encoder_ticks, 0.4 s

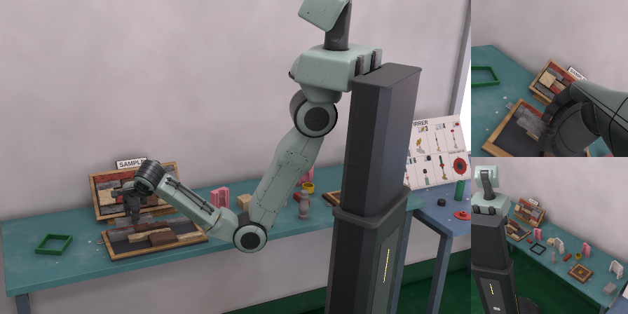R joints -39 18 112 -44 -105 50, 574 221 936, 14 -6 -99, 84 -52 15, 22, tips 19 35 149, 31 76 150, 8 77 150, -14 52 67. Torso joints 619. Base. Camera -587 1273 1802, 54 -74 -39, -80 -59 2
1604,2251,3318,1551,858,2613,22,19,35,149,31,76,150,8,77,150,-14,52,67,619,0,0,2048

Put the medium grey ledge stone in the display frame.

1596,2225,3224,1565,932,2698,7,22,59,142,29,63,146,7,66,146,-14,52,67,619,0,0,2048
